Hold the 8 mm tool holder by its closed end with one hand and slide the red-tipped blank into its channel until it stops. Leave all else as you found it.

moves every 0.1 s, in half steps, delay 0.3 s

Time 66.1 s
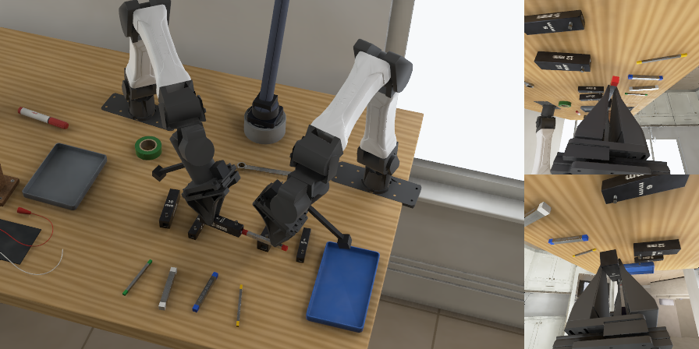C546 R482844547542584466547512587021 L514841532448584515453487412007

L485494498494504503500
L482494492489504503500
L480492491
L477492491488506505500
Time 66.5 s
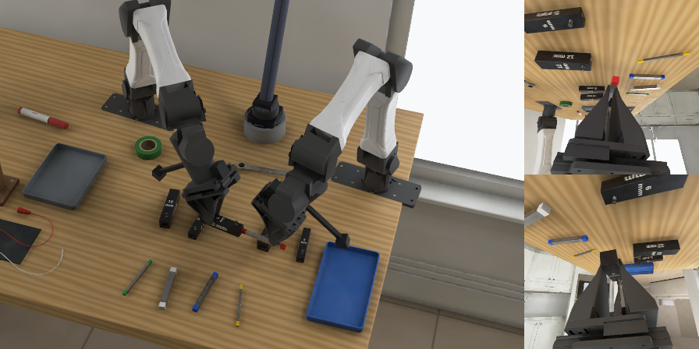C546 R482844548542585467547511588021 L513841533448584516452487413007

L480492491
hold
L485492489491502504500
hold
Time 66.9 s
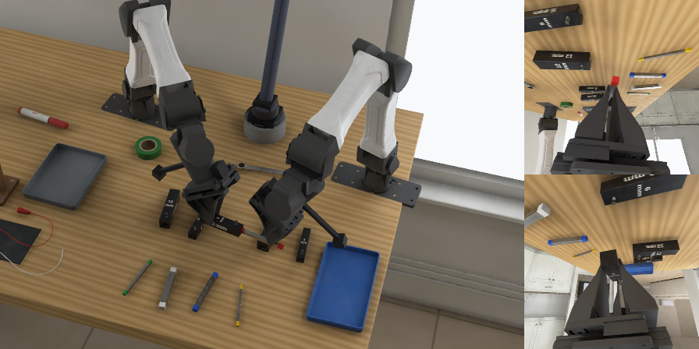C546 R482844548542585467547511588021 L512841533448584515451485414007

L486492492493502505509
L483490502497500510500
L479486513503500515500
L470486520505500519509
L463484525506500522500
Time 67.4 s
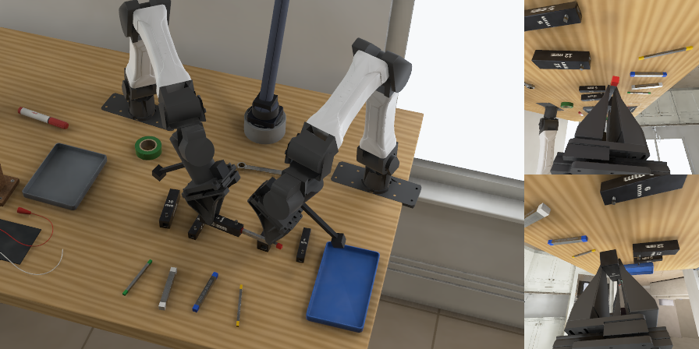C546 R482844548542585467547511588021 L511841533448584515451485414007

L458482529508500523500
L453480530507500525500
L446478534507502527500
L446480534508502526509
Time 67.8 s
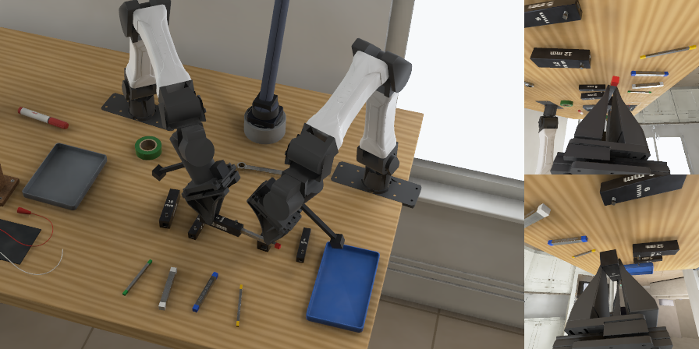C546 R482844548542585467547511588021 L510841535446582516452486414008

L446494534512502523500
L444506533514502520500
L447508532514504520500
L449508528513504517500
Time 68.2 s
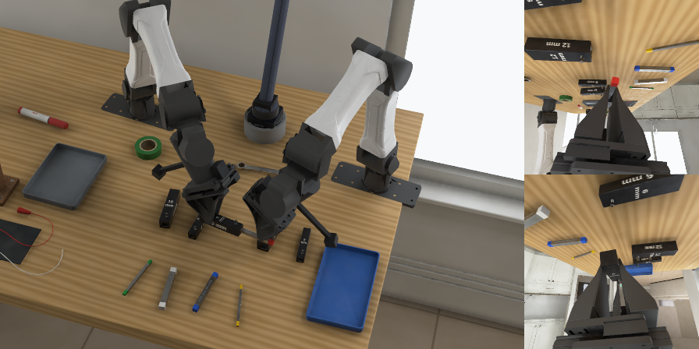C546 R482844548541585468547510588021 L506841538441579519453486413008

L452502519508502514500
L458498508503500511500
L467498502500498507500
hold
